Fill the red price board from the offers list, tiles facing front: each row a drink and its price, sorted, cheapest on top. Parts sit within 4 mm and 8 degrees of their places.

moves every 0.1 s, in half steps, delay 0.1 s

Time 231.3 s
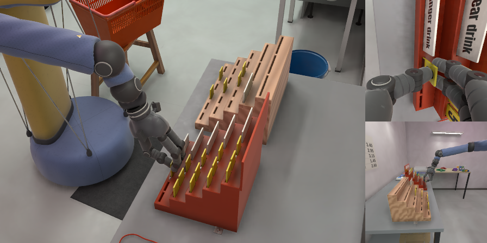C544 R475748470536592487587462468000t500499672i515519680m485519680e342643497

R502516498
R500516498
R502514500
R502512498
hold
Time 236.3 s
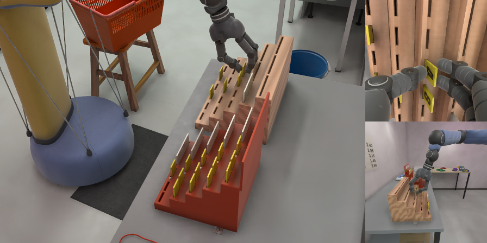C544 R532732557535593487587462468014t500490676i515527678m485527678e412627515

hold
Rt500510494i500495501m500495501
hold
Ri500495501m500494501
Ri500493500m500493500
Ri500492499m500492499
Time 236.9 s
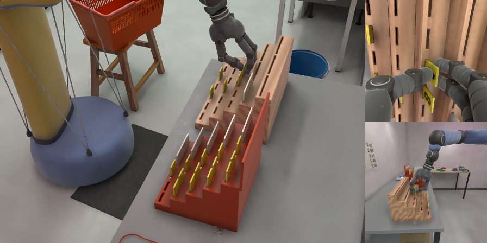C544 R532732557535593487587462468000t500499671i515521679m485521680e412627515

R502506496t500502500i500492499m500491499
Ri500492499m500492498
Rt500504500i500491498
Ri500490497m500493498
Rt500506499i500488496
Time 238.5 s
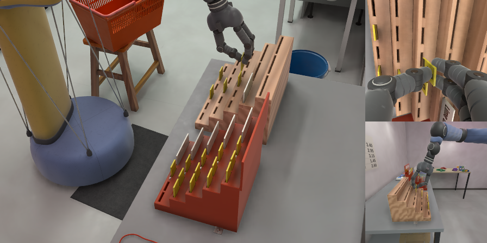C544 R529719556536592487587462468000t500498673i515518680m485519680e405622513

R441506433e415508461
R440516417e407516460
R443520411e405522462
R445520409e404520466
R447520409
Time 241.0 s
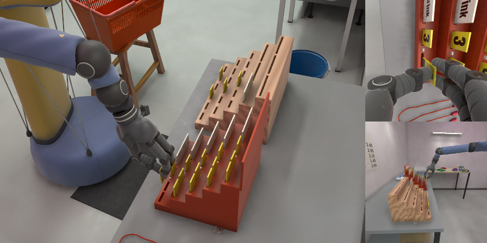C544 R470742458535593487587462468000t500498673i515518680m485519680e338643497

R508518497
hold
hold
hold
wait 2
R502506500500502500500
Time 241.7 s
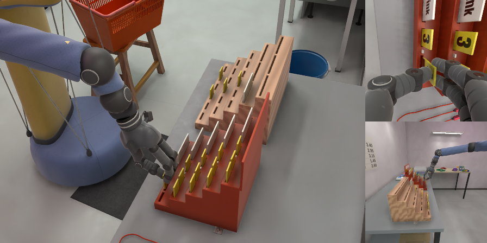C544 R471745458536592487587462468000t500498673i515518680m485519680e340643497

R502508500502504502500
R502508500502506502500
R502508498502506502500
R502508500
R502508500
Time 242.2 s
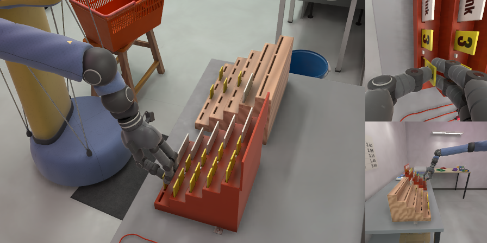C544 R471746458534593486586463464000t500498673i515518680m485519680e341643497

R502510498
R502512498
R502514498
R502514500
R502514500
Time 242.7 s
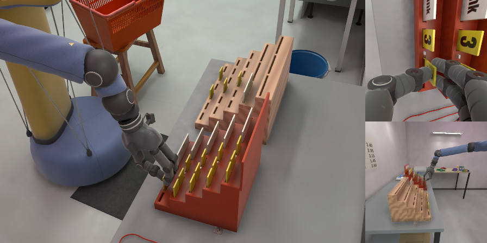C544 R471748458534593486586463464000t500498673i515518680m485519680e341644497

R502516498
R502516498
R502516498
Re490492499
R502508498
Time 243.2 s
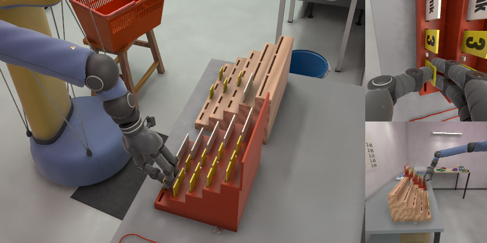C544 R471751458534593486586463464000t500499673i515518680m485519680e342644497

hold
hold
Rt500487504i500507500m500506500
Rt500486505i500506500m500507500
Rt500485506i500505499
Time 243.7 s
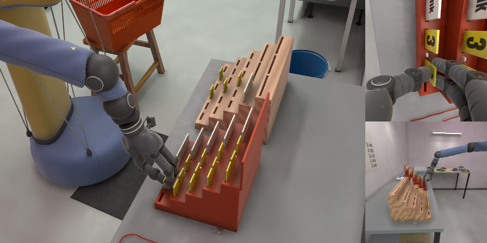C544 R471751458534593486586463464009t500490676i515521680m485523680e342644497

Rt500495501i500506499m500504499
Rt500503499i500504499
Rt500505498m500501498
Rt500505499
hold
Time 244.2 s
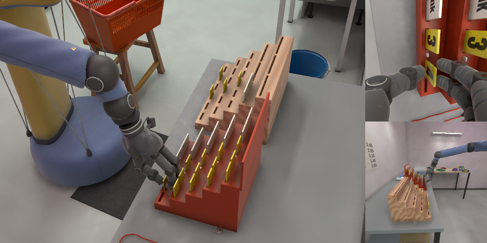C544 R471751458534593486586463464015t500489676i515526679m485526678e342644497

hold
R502498500
R502490500
R502474498
R502462500
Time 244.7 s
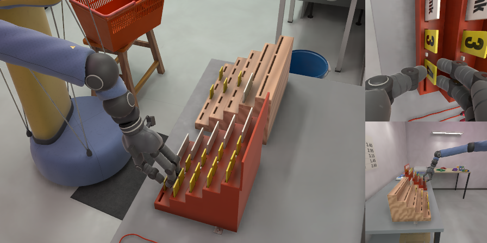C544 R471748458534593486586463464014t500490676i515526679m485526678e341643497

R499456510
R498456524
R504468548
R512484575
R525496594
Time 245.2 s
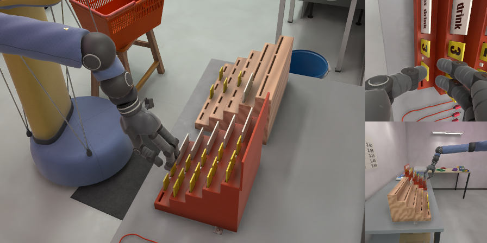C544 R471738468534593486586463464014t500490676i515526679m485527678e338643497

R534504603500498502500
R542504606
R542504606502498500500
R542506606
R542506606502498500500
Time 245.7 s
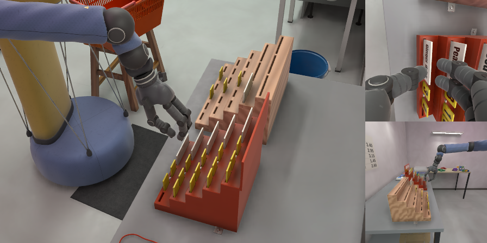C544 R480738496534593486586463465014t500490676i515526679m485527678e347642497

R544504608
R542506606500498500500
R542504606
R542504604500498500500
R542506606502496500500
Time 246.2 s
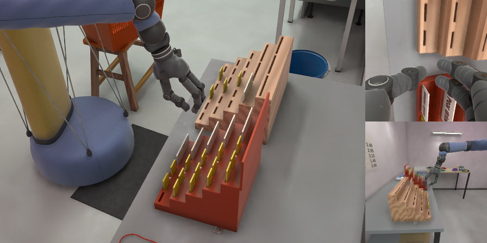C544 R491738524534593486586463466014t500490676i515526679m485527678e363642498

R544506604e573442516
R548506600e585426521
R554508601
R555518591500498500500
R542530555
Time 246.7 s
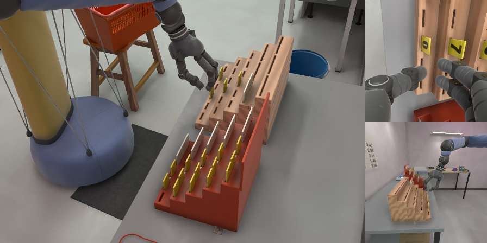C544 R503740549535593487587463468014t500490676i515527679m485527678e386632504

R522540524
R511548507
R504546498e502508500
R502540498
R502528498
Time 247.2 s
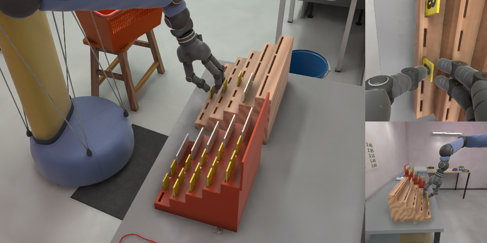C544 R506749553535593487587463468014t500490676i515527679m485527678e392635506

R500518498
R502508498
hold
hold
hold
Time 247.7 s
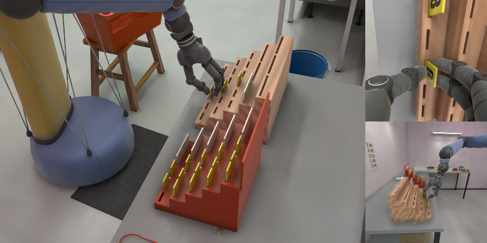C544 R506751553535593487587463468014t500490676i515527679m485527678e393636506

hold
Rt500504497i500494499m500494500
Rt500510494i500494501m500495501
Ri500494500m500495501
Ri500493500m500494500
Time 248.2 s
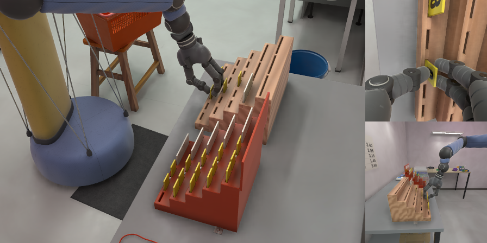C544 R506751553535593487587463468001t500498671i515521679m485522679e392636506

Rt500503498i500492499m500492499
Rt500503498
Rt500504498i500492499m500492499
Rt500506498i500492499m500492499
Rt500507498i500491498m500491499
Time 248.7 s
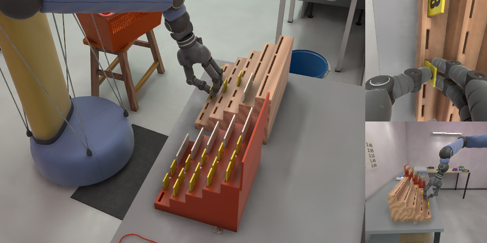C544 R506751553535593487587463468000t500497672i515518680m485518680e392636505

Rt500509497i500489496m500490497
Rt500510496i500488496m500488496
hold
Rt500503497i500493497m500493497
R500504496t500503495i500491496m500491496
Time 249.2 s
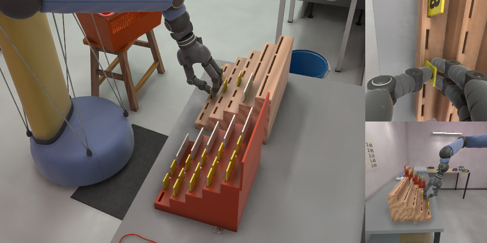C544 R506751553535593487587462468000t500498673i515517680m485518680e392635505

R500498496i500488496m500489496
R502480498t500507494i500488496m500488496
R500462500t500511494i500488496m500488496
R492450497i500488495m500488495
R483448491
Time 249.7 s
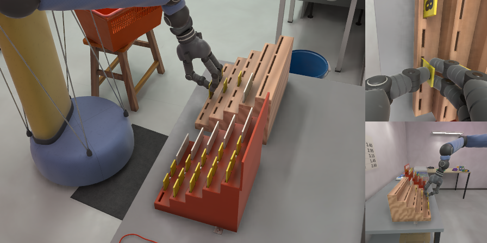C544 R505743553535593487587462468000t500495671i515515679m485515679e390633505

R470458472e443480483
R460472451
R456488426
R457498408
R460502398
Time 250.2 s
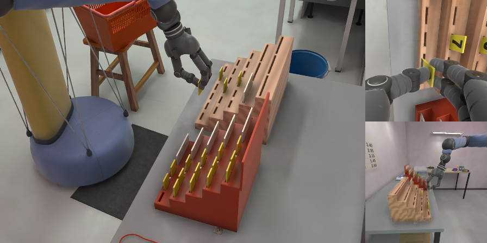C544 R495735539535593487587463468000t500495671i515515679m485514679e372633500

R462504395
R462504395498500500500e409516487
R462504395e414514491
R462504395e416516493
R462506395e422522496
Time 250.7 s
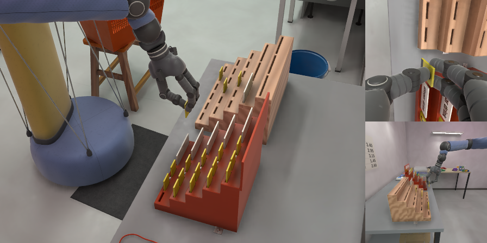C544 R484735512535593487587462468000t500495671i515515679m485514679e352638497

R464502395e426516498
R464504395e430516500
R462504395e434516501
R462502395
R464502397
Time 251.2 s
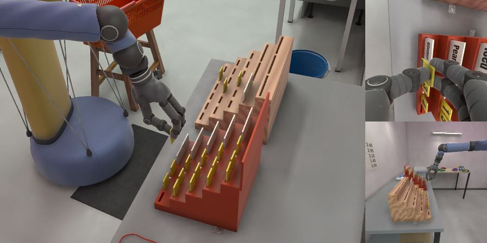C544 R474735484535593487587462468000t500495671i515515679m485514679e338641497

R464504397
R464504395
R466504395
R473506406
R482514420
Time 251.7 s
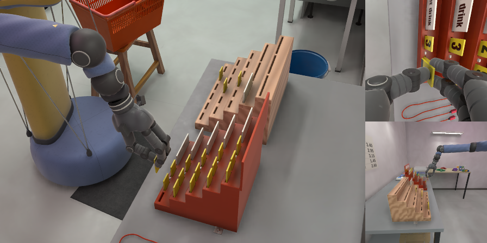C544 R465735458536593488587462468000t500495671i515515679m485514679e333643497

R497526442498502500500
R509536463
R516542481
R517540491
R512532495
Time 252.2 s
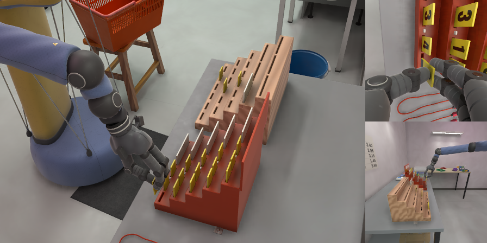C544 R466743449535593487587462468000t500495671i515515679m485514679e338643497

R508518497
R504510498
hold
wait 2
R504504498
R508508499
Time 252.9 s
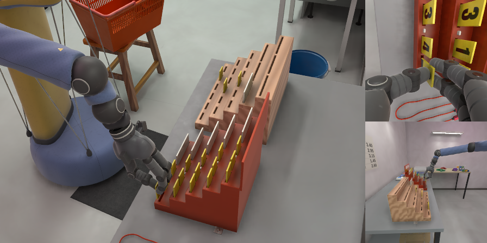C544 R467745449536592486587462468000t500495671i515515679m485514679e339643497

R508512499
R506514498
R502514498
R502514498
R502514498
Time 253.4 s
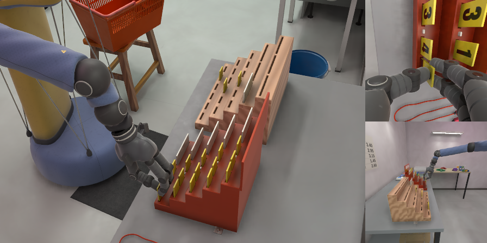C544 R468747448535593487587462468000t500495671i515515679m485514679e340643497

R502516498
R502516498
R502516498
R502514500
R502512500
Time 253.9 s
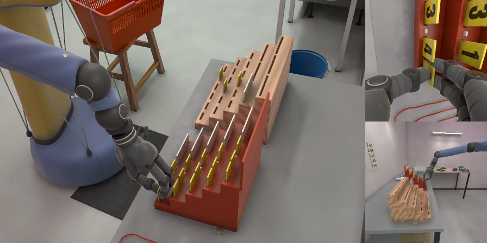C544 R468750448535593487587462468000t500495671i515515679m485514679e341644497

hold
hold
Rt500495504i500505499m500505499
hold
Rt500495504i500505499m500505499
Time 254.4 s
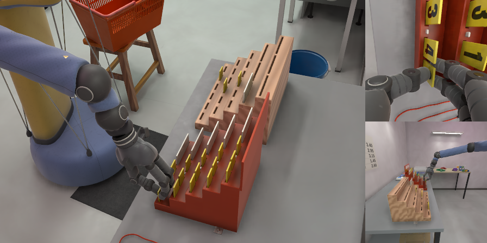C544 R468751448536592486587462468003t500493674i515518678m485518678e341644497

Rt500495504i500507500m500506500
Rt500497502i500507500m500507500
Rt500500501
Rt500502499
hold
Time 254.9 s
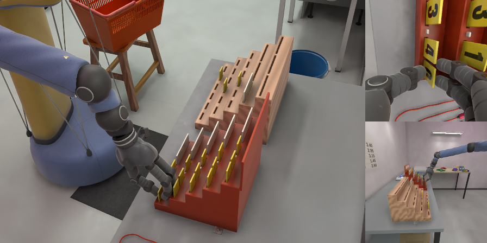C544 R468751448536592486587462468013t500490676i515526678m485526678e341644497

Rm500501500
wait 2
R502498498
R502492498
R502480498
R500470500
R492462503500500498500
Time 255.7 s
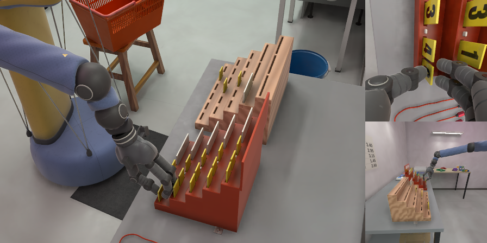C544 R468747448536592486587462468013t500490676i515526678m485526678e340643497

R481458507498500494500
R467454511495500488500
R455454516493500481500e376528516
R444456520492498477500e355542527
R442458521492498475500e351550534
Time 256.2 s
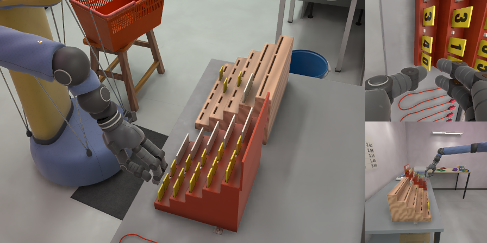C544 R460735451545588483582452469013t500490676i515526678m485526678e317648499

R448462522494500477500e369554538
R455470516493500481500e389546537
R471478512495500488500e419530530
R482488505499500492500e446524522
R494496502500498496500
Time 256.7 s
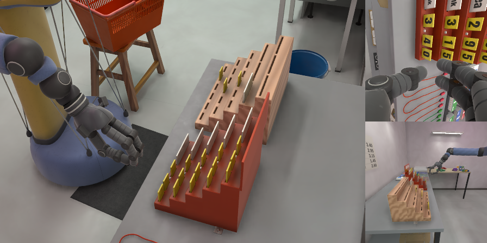C544 R449725456558578477573437473013t500490676i515526678m485526678e296656506

hold
hold
hold
hold
hold
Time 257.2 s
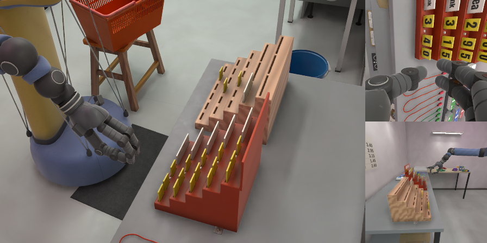C544 R448725456560577478573437473013t500490676i515526678m485526678e295657506

hold
hold
hold
hold
hold
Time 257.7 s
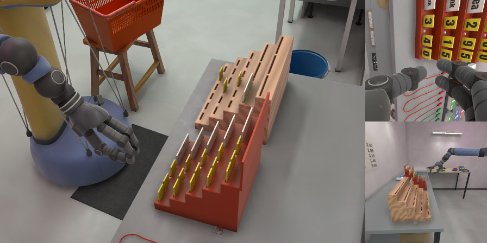C544 R448725456560577478573437473013t500490676i515526678m485526678e295657506

hold
hold
hold
hold
hold
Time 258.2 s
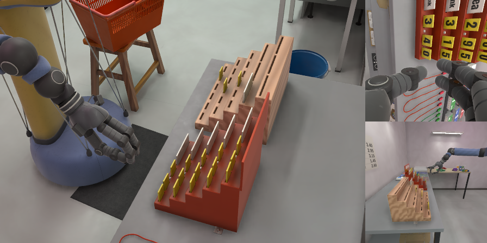C544 R448725456560577478573437473013t500490676i515526678m485526678e295657506

done
